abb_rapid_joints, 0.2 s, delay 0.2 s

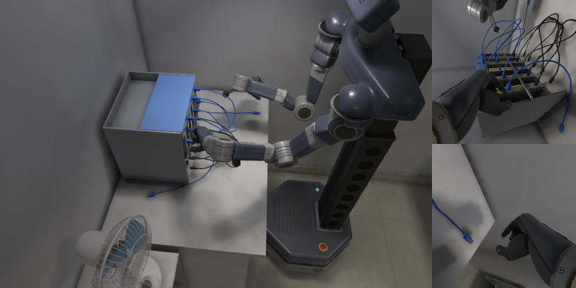R joints -44 21 49 90 -67 -115 46, 337 -302 127, -56 -9 -83, 14 -99 2, 11, tips 15 28 124, 15 65 125, 6 43 75, -10 41 66, -21 39 60. L joints -13 36 35 91 35 -99 -119, 582 160 260, 71 -9 -70, 9 100 -4, 9, tips 15 -30 124, 15 -64 125, 7 -43 74, -10 -40 66, -22 -39 59. Torso joints 631. Base. Camera 391 948 1234, 8 -63 -77, -99 -11 -2
T_ROB_R: MoveAbsJ [-44.0,20.7,48.6,90.1,-67.2,-115.3,45.9], vmax, fine, tool0;
T_ROB_R: g_MoveTo 11.1;
T_ROB_R: Set_thumb [14.7,28.0,124.4];
T_ROB_R: Set_index [14.9,64.9,125.4];
T_ROB_R: Set_middle [6.4,43.4,74.5];
T_ROB_R: Set_ring [-9.9,40.6,66.1];
T_ROB_R: Set_little [-21.4,38.8,59.7];
T_ROB_L: MoveAbsJ [-12.8,35.9,35.2,90.9,34.9,-98.7,-118.5], vmax, fine, tool0;
T_ROB_L: g_MoveTo 8.6;
T_ROB_L: Set_thumb [15.3,-30.1,124.3];
T_ROB_L: Set_index [15.3,-64.0,125.4];
T_ROB_L: Set_middle [6.6,-43.4,74.3];
T_ROB_L: Set_ring [-9.6,-39.9,65.9];
T_ROB_L: Set_little [-21.6,-38.7,59.3];
Set_torso [630.8];
Set_base [0.0,0.0,0.0];

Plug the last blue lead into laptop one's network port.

T_ROB_R: MoveAbsJ [-45.3,23.5,53.1,86.0,-69.1,-115.3,50.1], vmax, fine, tool0;
T_ROB_R: g_MoveTo 11.0;
T_ROB_R: Set_thumb [14.6,28.0,124.3];
T_ROB_R: Set_index [14.6,65.1,125.4];
T_ROB_R: Set_middle [6.4,43.3,74.6];
T_ROB_R: Set_little [-21.2,38.8,59.8];
T_ROB_L: MoveAbsJ [-12.6,35.7,35.6,90.4,35.2,-97.9,-119.0], vmax, fine, tool0;
T_ROB_L: g_MoveTo 8.8;
T_ROB_L: Set_thumb [15.8,-30.0,124.3];
T_ROB_L: Set_index [15.1,-63.8,125.4];
T_ROB_L: Set_middle [6.5,-43.5,74.4];
T_ROB_L: Set_ring [-9.6,-39.9,65.8];
T_ROB_L: Set_little [-21.3,-38.7,59.1];
Set_torso [630.0];
Set_base [0.2,0.0,0.0];
